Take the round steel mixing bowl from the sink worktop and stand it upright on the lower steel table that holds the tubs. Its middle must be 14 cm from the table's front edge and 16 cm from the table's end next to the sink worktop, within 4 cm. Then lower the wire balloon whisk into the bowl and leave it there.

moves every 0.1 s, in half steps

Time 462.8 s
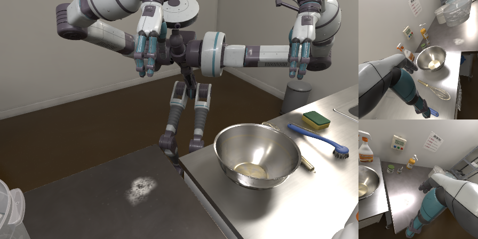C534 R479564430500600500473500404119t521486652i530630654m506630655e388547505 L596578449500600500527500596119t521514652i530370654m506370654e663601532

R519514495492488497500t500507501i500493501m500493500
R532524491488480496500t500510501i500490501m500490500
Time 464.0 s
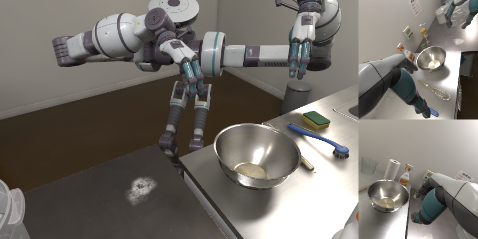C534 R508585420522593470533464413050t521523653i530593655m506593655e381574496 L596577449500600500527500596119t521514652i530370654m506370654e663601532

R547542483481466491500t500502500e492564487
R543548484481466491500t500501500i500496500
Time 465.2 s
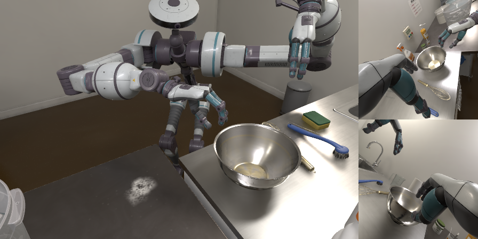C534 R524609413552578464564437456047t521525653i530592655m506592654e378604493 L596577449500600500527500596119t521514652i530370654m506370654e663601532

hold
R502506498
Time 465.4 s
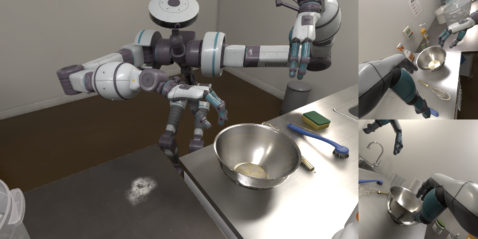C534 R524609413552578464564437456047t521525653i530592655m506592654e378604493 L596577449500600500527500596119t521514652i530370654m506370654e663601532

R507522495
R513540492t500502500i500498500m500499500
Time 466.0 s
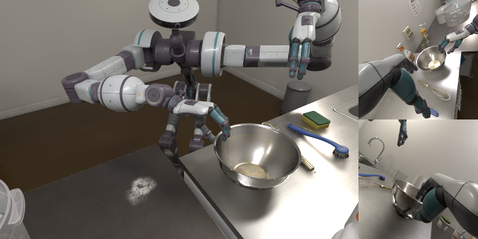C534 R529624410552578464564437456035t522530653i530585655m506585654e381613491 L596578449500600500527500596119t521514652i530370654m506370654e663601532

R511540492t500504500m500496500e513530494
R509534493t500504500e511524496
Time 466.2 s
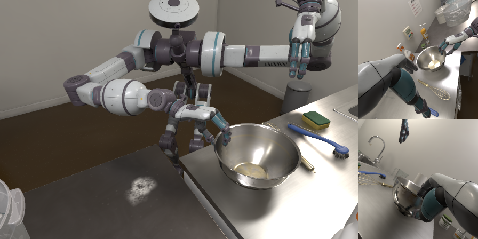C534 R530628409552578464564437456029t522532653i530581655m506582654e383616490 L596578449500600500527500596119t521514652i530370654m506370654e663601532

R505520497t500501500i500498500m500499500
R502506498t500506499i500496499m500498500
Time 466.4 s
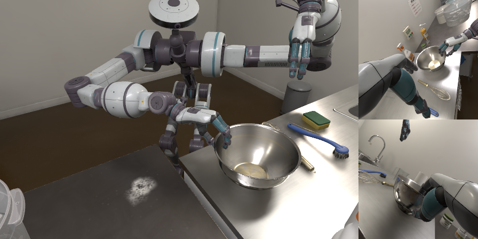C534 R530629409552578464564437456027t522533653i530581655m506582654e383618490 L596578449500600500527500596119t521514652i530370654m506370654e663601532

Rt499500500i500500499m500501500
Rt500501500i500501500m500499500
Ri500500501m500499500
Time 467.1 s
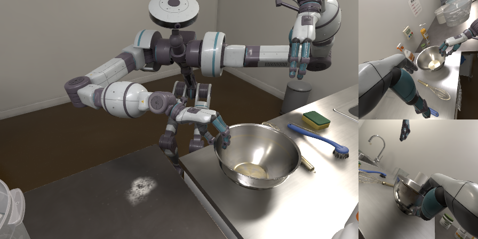C534 R531629409552578464564437456017t522539653i530576655m506577654e383618490 L596578449500600500527500596119t521514652i530370654m506370654e663601532

Rt500504500i500494500m500495500
Rt500504500i500494500m500495500
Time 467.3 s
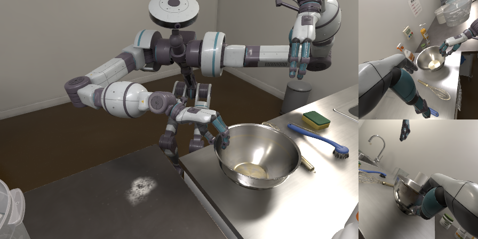C534 R531629409552578464564437456011t522541653i530572655m506573654e383618490 L596578449500600500527500596119t521514652i530370654m506370654e663601532

Rt500504500i500494500m500495500
Rt500504500i500499499m500495500
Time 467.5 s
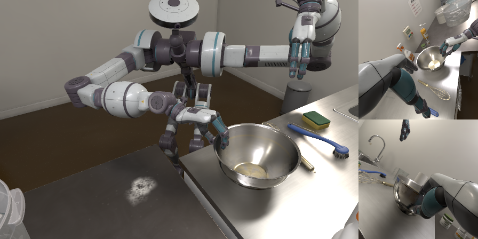C534 R531629409552578464564437456007t522543653i530570655m506570655e383618490 L596578449500600500527500596119t521514652i530370654m506370654e663601532

Rt500499500i500500499m500495500
Rt500505498i500494498m500499499
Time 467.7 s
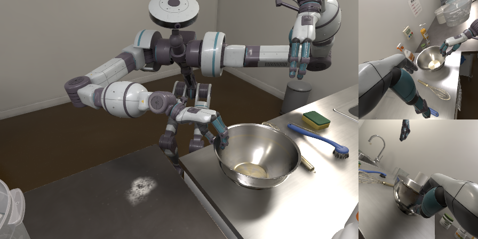C534 R531629409552578464564437455005t522543654i530569655m506568655e383618490 L596578449500600500527500596119t521514652i530370654m506370654e663601532

Rt501514495i500487496m500496497
Rt502523492i499482494m500494496
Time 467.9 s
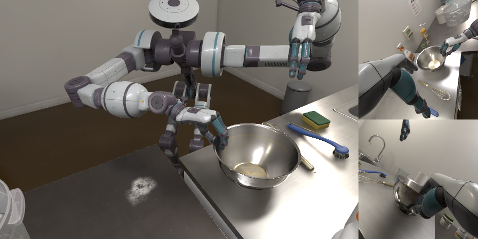C534 R531629409552578464564437455003t522544653i530566654m506568654e383618490 L596578449500600500527500596119t521514652i530370654m506370654e663601532

Rt503524491m500493496
R500494502t503526491
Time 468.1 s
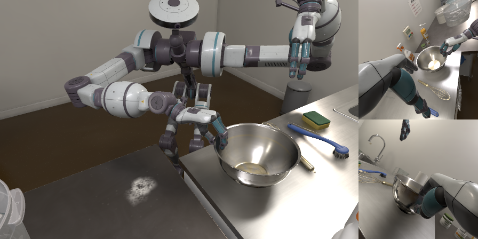C534 R530630409551578464564437455001t521544653i529564654m505567654e383618490 L596578449500600500527500596119t521514652i530370654m506370654e663601532

R498474502500504500500t504526490
R490448502498508500500t504527490i500486494m501493497
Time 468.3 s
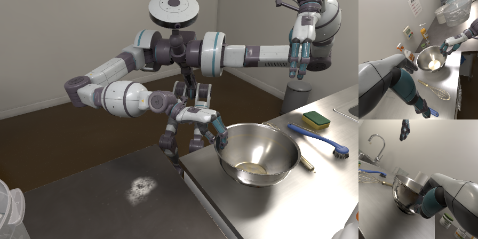C534 R530628409551578464564438454001t520544653i529564654m505568654e384617490 L596578449500600500527500596119t521514652i530370654m506370654e663601532

R473424506498510498500m501492496
R452414511498512498500
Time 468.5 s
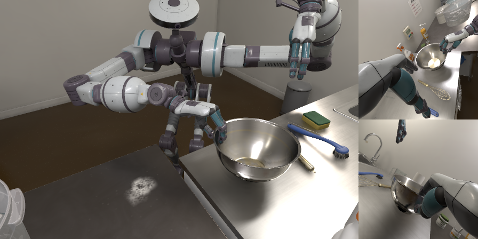C534 R528621409549578462562438452001t520545653i530564654m506568654e382615490 L596578449500600500527500596119t521514652i530370654m506370654e663601531

R427432513498514498500e449476533
R409458515498516498500e437490545
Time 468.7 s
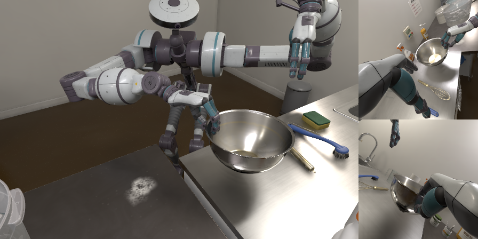C534 R521613411547578460560438449001t520545653i530564654m506568654e377611493 L596578449500600500527500596119t521514652i530370654m506370654e663601532

R397482515498514498500e427504556
R394496517498512498500e424510564
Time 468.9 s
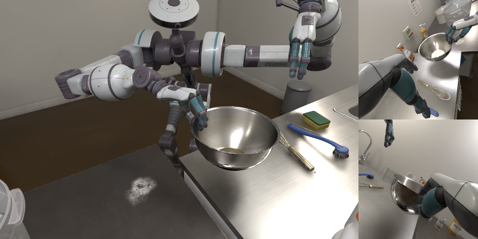C534 R510611412545578457557438446001t520545653i530564654m506568654e370611499 L596578449500600500527500596119t521514652i530370654m506370654e663601532

R394504517498512498500e428512566
R396500517498512498500
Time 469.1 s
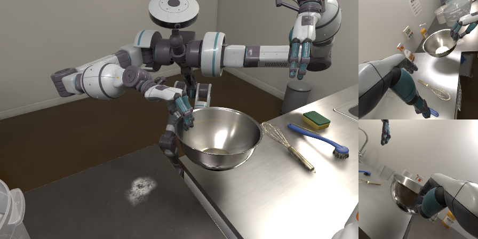C534 R499611413543578455554437444001t520545653i530564654m506568654e362612506 L596578449500600500527500596119t521514652i530370654m506370654e663601532

R394500517500512498500
R394502517500512498500
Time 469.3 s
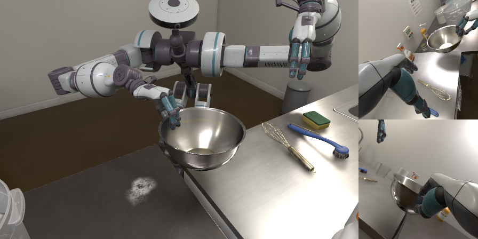C534 R488611415541578453551437441001t520545653i530564654m506568654e355613513 L596578449500600500527500596119t521514652i530370654m506370654e663601531

R394502517498512500500t506526490e440500578
R394502517498512500500e444496579
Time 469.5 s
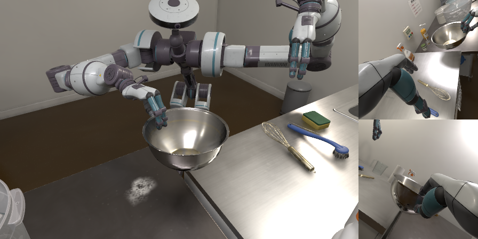C534 R477612416539578451549437439001t520545653i530564654m506568654e349613521 L596578449500600500527500596119t521514652i530370654m506370654e663601532

R394498517498514498500e450496578
R396504517500514498500
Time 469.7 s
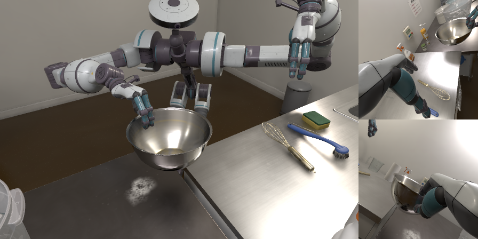C534 R466612418537578449546437437001t521545653i530564654m506568654e343612529 L596578449500600500527500596119t521514652i530370654m506370654e663601532

R396508517500512500500
R399518515498512500500
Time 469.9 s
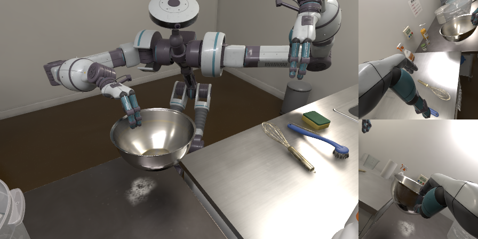C534 R455613420534578448543438435001t521545653i530564654m506568654e339612537 L596578449500600500527500596119t521514652i530370654m506370654e663601532

R411534513498510500500
R428552511498508498500e474518567
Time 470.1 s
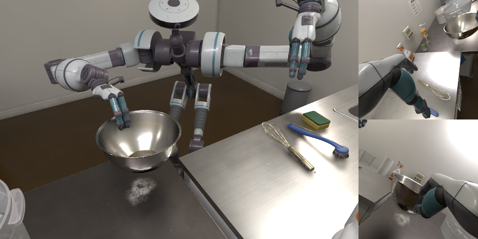C534 R445616421532578446540437433001t521545653i530564654m506568654e335614545 L596577449500600500527500596119t521514652i530370654m506370654e663601532

R446568508e482520554
R461572506e488530543
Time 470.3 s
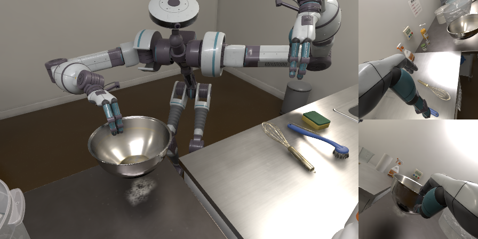C534 R439623422531578446539437432001t521545653i530564654m506568654e333616551 L596577449500600500527500596119t521514652i530370654m506370654e663601532

R475562504
R485546504
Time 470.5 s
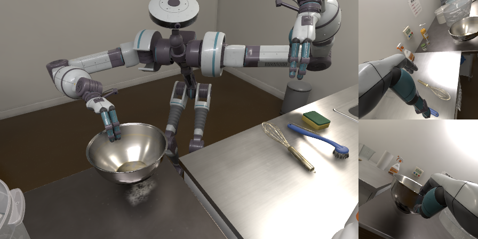C534 R436630422531578446539437432001t521545653i530564654m506568654e332619554 L596578449500600500527500596119t521514652i530370654m506370654e663601532

R494522501
hold
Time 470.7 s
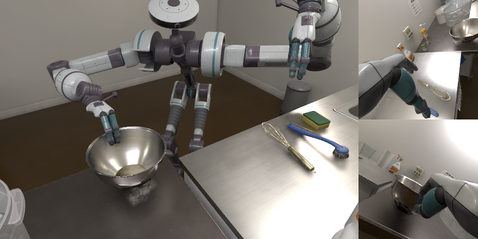C534 R435634422531578446539437432001t521545653i530564654m506568654e332620555 L596578449500600500527500596119t521514652i530370654m506370654e663601532

Ri499488495m501491495
hold
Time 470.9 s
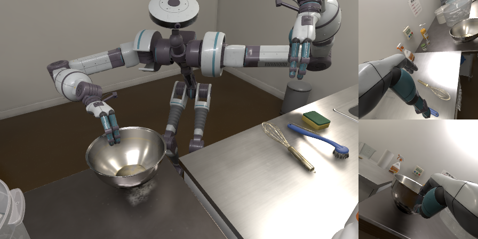C534 R435633422531578446539437432001t521545653i530564654m506568654e332620555 L596578449500600500527500596119t521514652i530370654m506370654e663601532

R500500500
R500504500
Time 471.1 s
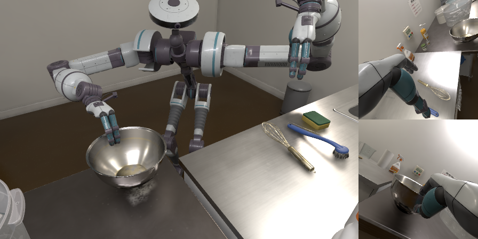C534 R435634422531578446539437432001t521545653i530564654m506568654e332620555 L596578449500600500527500596119t521514652i530370654m506370654e663601532

R498508500
R498508498
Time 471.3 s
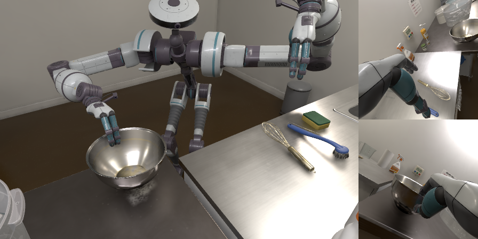C534 R435635422531578446539437432001t521545653i530564654m506568654e332621555 L596578449500600500527500596119t521514652i530370654m506370654e663601532

R498508498
R498508500
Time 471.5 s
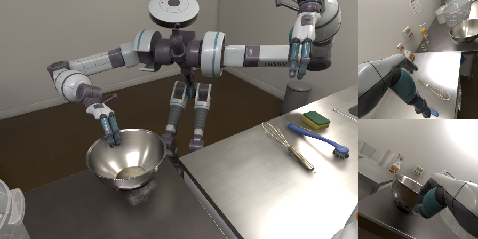C534 R435636422531578446539437432001t521545653i530564654m506568654e332622555 L596578449500600500527500596119t521514652i530370654m506370654e663601532

R498510500
R500510500t506527490
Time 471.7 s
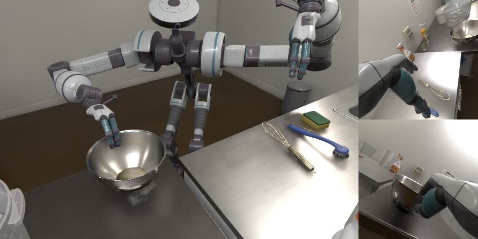C534 R435637422531578446539437432001t521545653i530564654m506568654e332622555 L596578449500600500527500596119t521514652i530370654m506370654e663601532

R500510500
R500498500
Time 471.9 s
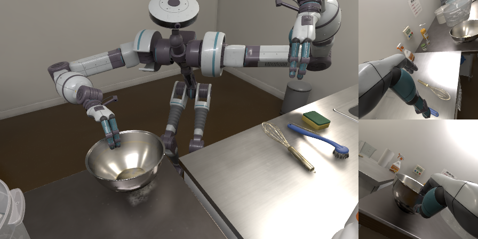C534 R435638422532578446539437433000t522545653i530564654m506568654e333623555 L596577449500600500527500596119t521514652i530370654m506370654e663601532

R500494500
hold
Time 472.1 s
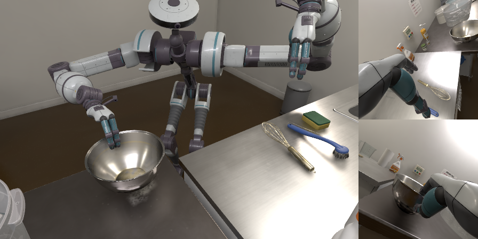C534 R435637422531578446539437432000t522546653i530565654m506568654e332623555 L596578449500600500527500596119t521514652i530370654m506370654e663601532

hold
hold
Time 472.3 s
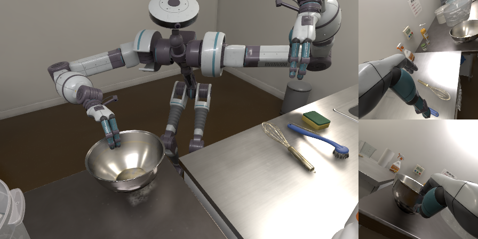C534 R435637422531578446539437432000t522545653i530565654m506568654e333623555 L596578449500600500527500596119t521514652i530370654m506370654e663601532

hold
R500500500500500500500t505523491i499488495
Rt502511497i500494498m500496498
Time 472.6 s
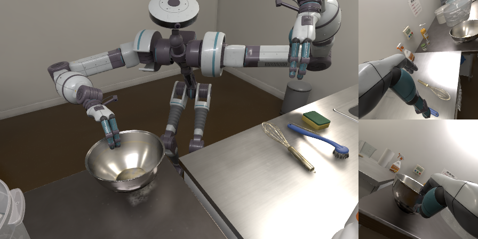C534 R435637422531578446539438432000t522546653i529565654m506568654e333622555 L596578449500600500527500596119t521514652i530370654m506370654e663601532

Rt500499500i501500500m500501500
Ri501500500
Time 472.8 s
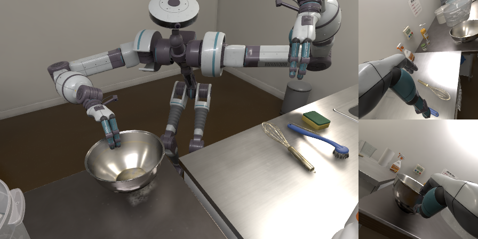C534 R435637422531578446539438432002t522545653i530566654m506568654e333622555 L596578449500600500527500596119t521514652i530370654m506370654e663601532

Rt500499500i500501500m500501500
Rm500501500
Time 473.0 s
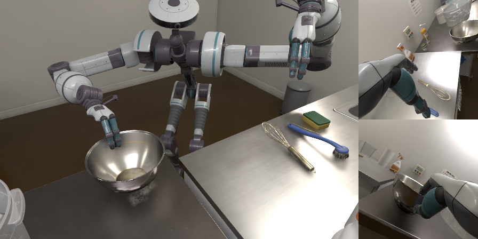C534 R435637422531578446539438432004t522543653i530567655m506570654e333622555 L596578449500600500527500596119t521514652i530370654m506370654e663601532

Rt500499500i499501500m500502500
Rt500494500i500507500m500506500
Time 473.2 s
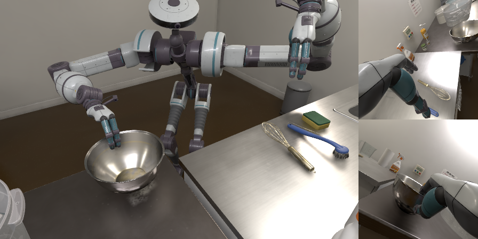C534 R435637422531578446539438432006t522543653i530568655m506570654e333622555 L596578449500600500527500596119t521514652i530370654m506370654e663601532

Rt500491500i500512499m500507500
Rt500494500i500513499m500506500
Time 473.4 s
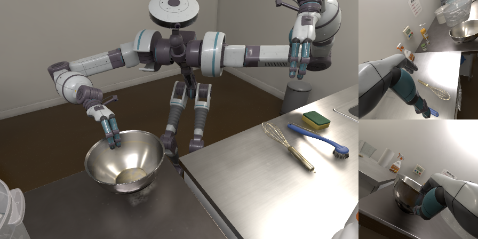C534 R435637422531578446539437432015t521539653i530573654m506575654e333623555 L596578449500600500527500596119t521514652i530370654m506370654e663601532

Rt500499500
Ri500501500
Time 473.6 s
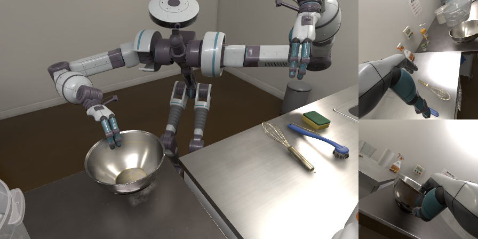C534 R435637422531578446539437432023t521536653i530581654m506578654e333623555 L596578449500600500527500596119t521514652i530370654m506370654e663601532

Ri500498501
Ri500497501
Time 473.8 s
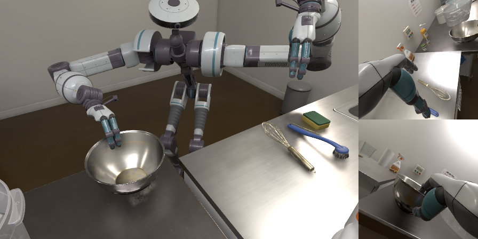C534 R435637422531578446539437432021t521537653i530580654m506578654e333623555 L596578449500600500527500596119t521514652i530370654m506370654e663601532

hold
hold
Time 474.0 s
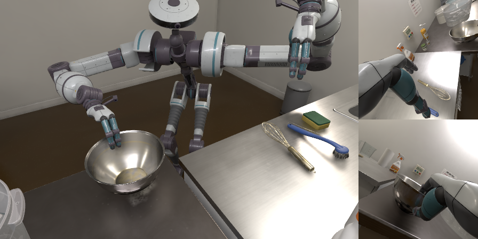C534 R435637422531578446539437432020t521537653i530579655m506578654e333623555 L596578449500600500527500596119t521514652i530370654m506370654e663601532

R497478508t500499500i500501500m500502500 L510522503496508501500t500499500i500501500m500501500
R492458513t500495500i500505500m500505500 L517546507493518503500t500496501i500504501m500504500
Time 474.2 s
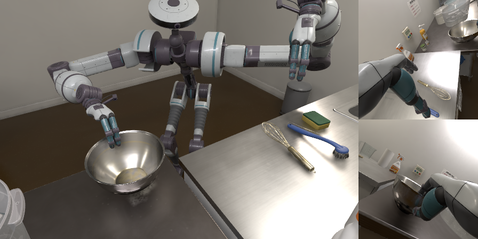C534 R434635422532578446539437432021t521537653i530579655m506579654e332622555 L597581449500600498530502595119t521513652i530371654m506370654e664602534

R491440521t500492500i500508500m500508500 L527564506491526507500t500493501i500507501m500508500
R488438525t500490500i500510500m500510500 L529574496489532508500t500491501i500509501m500510500
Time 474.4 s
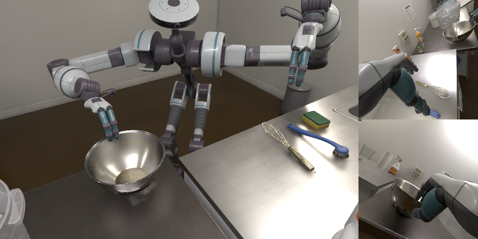C534 R433628425531578446539437432032t521532653i530584655m506584654e331619557 L600587450497600495540506592111t522508653i530376655m506376654e666605543

R479444529t500489500i500511500m500511500 L527576482489534508500t500490500i500510500m500511500
R466452537t500489500i500511500m500512500 L521570467491536507500t500489500i500510500m500511500e505514549
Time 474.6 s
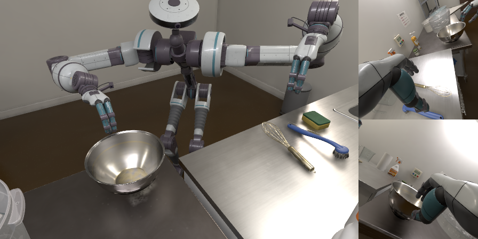C534 R430623428531578446539437432045t521525653i530591655m506591654e330615560 L602595447494599492551510585098t522502653i530383655m506383654e667608551

R448462553t500488500i500511500m500511500 L515564454493536505500t500489500i500510500m500511500e502506516
R437474568t500489500i500510500m500510500 L509558443495536503500t500489500i500510500m500511500e498498484
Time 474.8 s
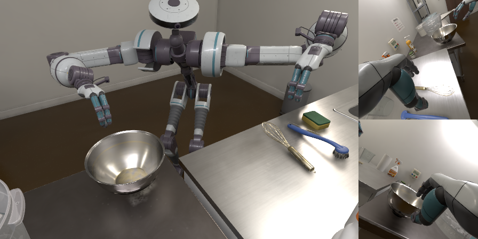C534 R425619434531578445539437432059t521518653i530598655m506598654e328612568 L603602442491599491562513578085t522495653i530390655m506390654e667608553

R430480575 L502552434498536502500t500489500i500511500m500511500e496494459
R428482574 L499550423498536500500t500489500i500510500m500511500
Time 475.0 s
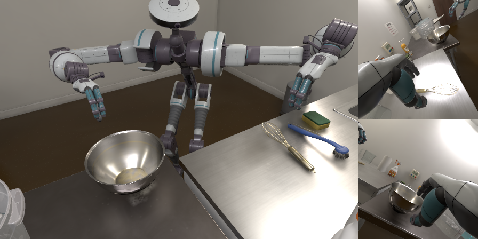C534 R417617442531578445539437433068t521514653i530602655m506602654e326609579 L604607435490599491572513568071t522488653i530396655m506396654e667607549

R429484570 L494552416501536496500t500489500i500511500m500511500
R436486565 L490552416503536492500t500490500i500511500m500511500
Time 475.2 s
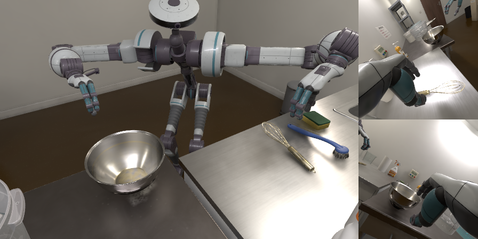C534 R410615449531578445539437433069t521513653i530603655m506603654e326607591 L603612426490599493580512558058t522482653i530403655m506403655e665606541

R450490551 L485558421506534489500t500492500i500505500m500505500
R466494535 L484562431506530487500t500498500i500505500m500504500
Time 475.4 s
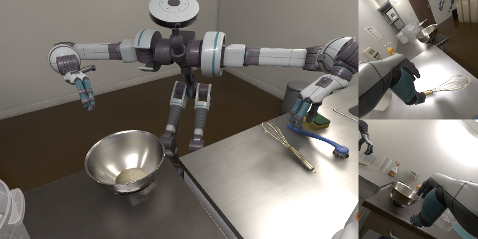C534 R405614454531578445539437433069t521513653i530603655m506603654e326607600 L602618418493600497587507548049t522477653i530407655m506407654e663605531

R483496518 L487560452506524487500t500498500i500502500
L490548474506516489500t500501500i500503500m500501500
